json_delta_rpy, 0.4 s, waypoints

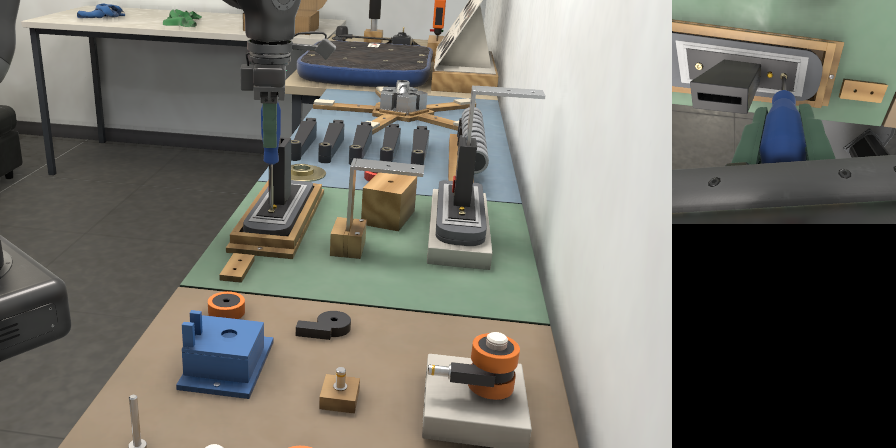R 538 -106 933, 0 0 -100, -68 -74 0, 27. Base. Camera -200 -957 1267, 67 63 -40, 70 -72 3

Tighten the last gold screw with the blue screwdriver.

{"arm": {"position": {"x": 1.4, "y": 0.4, "z": -2.6}, "rotation": {"roll": 0.0, "pitch": 0.1, "yaw": -54.1}, "grip": 0.00}, "base": {"forward": -0.1, "left": -0.1, "turn_left": 0.0}}
